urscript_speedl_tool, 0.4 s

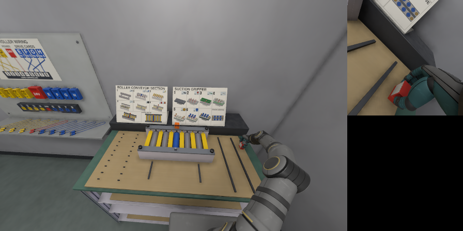R 496 669 541, 0 100 -1, 13 1 99, 29, tips 13 19 104, 17 60 105, 3 61 105. Base. Camera 715, 0 60 80, 100 0 0

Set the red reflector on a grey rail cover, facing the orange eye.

speedl(in_tool([0.009, -0.004, -0.041, 0.00, 0.00, 0.02]), a=5)
rq_move(209)
set_thumb([0.000, 0.000, 0.000])
set_index([0.000, 0.000, 0.000])
set_middle([0.000, 0.000, 0.000])
set_base([0.000, 0.000, 0.000])
